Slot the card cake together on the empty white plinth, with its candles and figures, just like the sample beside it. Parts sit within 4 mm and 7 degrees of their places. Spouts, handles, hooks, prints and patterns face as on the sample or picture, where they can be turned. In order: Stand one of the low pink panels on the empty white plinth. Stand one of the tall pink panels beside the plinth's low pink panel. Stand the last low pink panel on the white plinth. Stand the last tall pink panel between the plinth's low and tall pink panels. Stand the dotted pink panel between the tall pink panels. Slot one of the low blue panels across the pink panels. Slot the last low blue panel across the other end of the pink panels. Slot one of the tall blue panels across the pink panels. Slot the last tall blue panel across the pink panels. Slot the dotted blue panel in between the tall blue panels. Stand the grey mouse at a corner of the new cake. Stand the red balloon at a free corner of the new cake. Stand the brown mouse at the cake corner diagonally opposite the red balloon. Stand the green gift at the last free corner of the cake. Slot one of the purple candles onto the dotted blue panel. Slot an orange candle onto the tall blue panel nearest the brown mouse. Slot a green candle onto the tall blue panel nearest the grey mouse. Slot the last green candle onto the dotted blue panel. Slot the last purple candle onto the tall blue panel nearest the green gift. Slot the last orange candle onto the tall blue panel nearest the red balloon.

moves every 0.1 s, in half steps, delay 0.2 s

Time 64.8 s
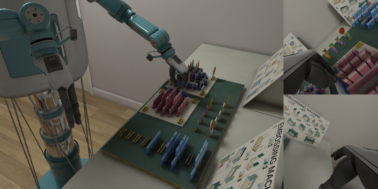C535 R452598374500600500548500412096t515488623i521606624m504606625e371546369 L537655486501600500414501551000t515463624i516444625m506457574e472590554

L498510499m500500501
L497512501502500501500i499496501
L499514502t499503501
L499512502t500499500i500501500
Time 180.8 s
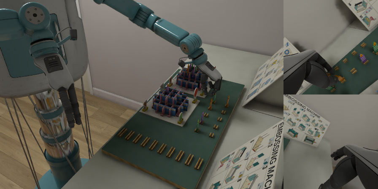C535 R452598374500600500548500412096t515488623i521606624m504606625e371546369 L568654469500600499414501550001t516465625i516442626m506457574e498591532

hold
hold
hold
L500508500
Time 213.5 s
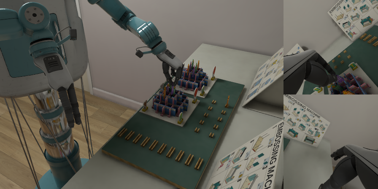C535 R452598374500600500548500412096t515488623i521606624m504606625e371546369 L528639466506600497410506543000t515460624i516447625m506455563e477596546

hold
hold
Lt502492497i501508497
L500506500t502491497i501509497
L498510499499498497500m500499499
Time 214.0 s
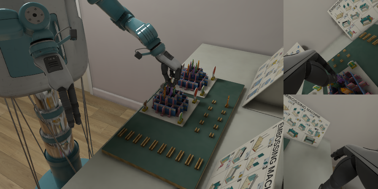C535 R452598374500600500548500412096t515488623i521606624m504606625e371546369 L527640466505600497409506542000t515460624i516447625m506455563e475597546

L497512501497498497500t502491497
L498512499
L500514500
L500512500
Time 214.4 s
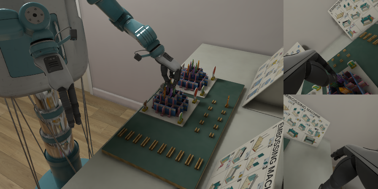C535 R452598374500600500548500412096t515488623i521606624m504606625e371546369 L527642466507600496409508541000t515460624i516447625m506455562e473598546

L500512500
L500514500
L500516500
L499516502
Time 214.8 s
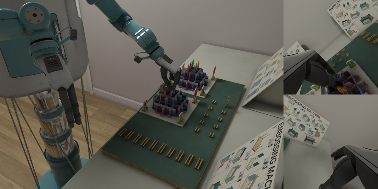C535 R452598374500600500548500412096t515488623i521606624m504606625e371546369 L527644466507600496409508541000t515459624i516447625m506454562e472599546

L499518502e500500500
L499518502
L499518502
L500516500
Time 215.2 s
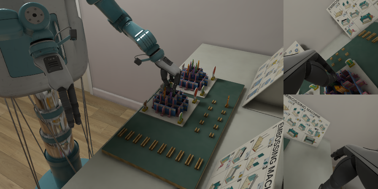C535 R452598374500600500548500412096t515488623i521606624m504606625e371546369 L527647466507600496409508541000t515459624i516447625m506454562e472599546

L500508500
L499504502502500501500
L499502502
Li502510496
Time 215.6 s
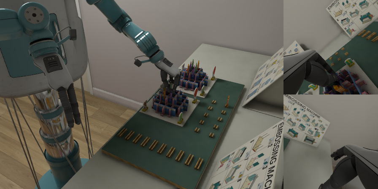C535 R452598374500600500548500412096t515488623i521606624m504606625e371546369 L527648466507600496409509541000t515459624i516446625m506454562e472599545

hold
hold
L500500500500500500500
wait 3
Lt501494498i501507498
Lt500498499i500502499
Lt500501500i500499500
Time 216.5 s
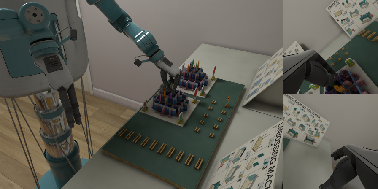C535 R452598374500600500548500412096t515488623i521606624m504606625e371546369 L527647466508600496409508541000t515459624i517447625m506454562e472599545

Lt500501500i500499500
Lt500502500i500498500
Lt500503500i500498500
Li500498500
Lt500501500m500500501
L500498500t500501500i499498500m500500502
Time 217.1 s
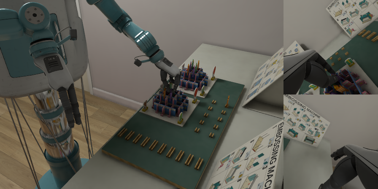C535 R452598374500600500548500412096t515488623i521606624m504606625e371546369 L527647466507600496409508541000t515463624i517444625m506454562e472599545

L500486500m500501504
L500474500t500501500m500502508
L502466501m500501505
L510468501t500501500m500502505
L536484505501502503500m500501504
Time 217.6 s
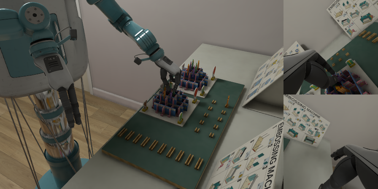C535 R452598374500600500548500412096t515488623i521606624m504606625e371546369 L527645466507600496409508541000t515464624i516442626m506456567e472599546

L561502506501504503500
L586516508501504503500
L598522510501504503500m500499501e559474485
L605524512501506503500m500499501
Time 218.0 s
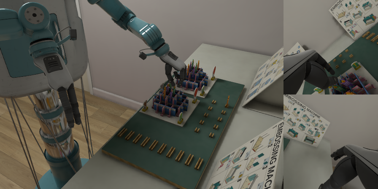C535 R452598374500600500548500412096t515488623i521606624m504606625e371546369 L534641467506600497410507542000t515465624i516442626m507457573e478596546

L605524512501506503500
L604524509501506503500
L602524509503506503500
L603526511503504503500
